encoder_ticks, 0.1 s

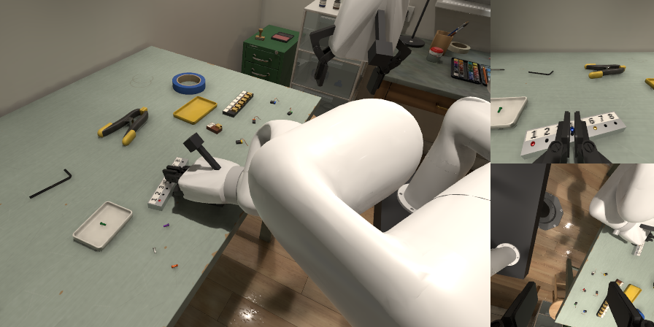R joints 44 -32 -12 124 -4 83 -73, 352 -171 1108, 4 8 -100, 96 29 6, 89. L joints 24 35 17 108 -133 49 144, 647 -41 871, 95 -11 -29, -12 -99 -1, 6. Camera 368 387 1362, 20 -72 -67, -94 -34 7
2547,1680,1908,3456,2002,2997,1214,89,2327,2449,2244,3272,535,2604,3681,6

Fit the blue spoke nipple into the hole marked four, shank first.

2547,1679,1908,3456,2002,2997,1214,89,2331,2453,2243,3274,533,2614,3681,7
